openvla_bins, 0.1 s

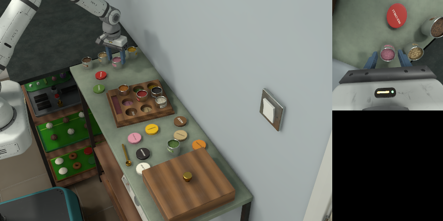R -219 -228 1923, 5 73 69, -88 -29 37, 58. Base. Camera 1186, -4 -73 -68

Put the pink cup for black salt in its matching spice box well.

128 128 128 128 128 128 135 128 128 128
